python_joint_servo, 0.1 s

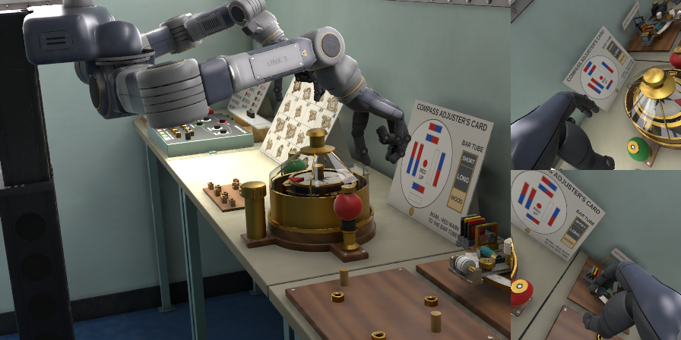R joints 78 96 -83 97 83 -61 22, 514 -373 236, 0 0 -100, 100 0 0, 34, tips 14 22 124, 24 71 125, 6 71 125, -10 40 66, -22 39 60. L joints 37 98 -74 98 80 -73 35, 513 64 284, 0 0 -100, -87 49 0, 75, tips 14 -2 125, 24 -92 126, 6 -92 125, -10 -40 66, -22 -39 60. Torso joints 614. Base. Camera -53 -1599 588, 25 93 -26, 96 -28 -6
right.servo_j([1.363, 1.676, -1.446, 1.695, 1.452, -1.071, 0.390])
right.gripper.move(0.034)
right.move_thumb(0.014, 0.022, 0.124)
right.move_index(0.024, 0.071, 0.125)
right.move_middle(0.006, 0.071, 0.125)
right.move_ring(-0.010, 0.040, 0.066)
right.move_little(-0.022, 0.039, 0.060)
left.servo_j([0.646, 1.714, -1.296, 1.715, 1.390, -1.278, 0.614])
left.gripper.move(0.075)
left.move_thumb(0.014, -0.002, 0.125)
left.move_index(0.024, -0.092, 0.126)
left.move_middle(0.006, -0.092, 0.125)
left.move_ring(-0.010, -0.040, 0.066)
left.move_little(-0.022, -0.039, 0.060)
torso.move(0.614)
base.move(0.000, 0.000, 0.000)

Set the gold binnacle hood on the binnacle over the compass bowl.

finish()
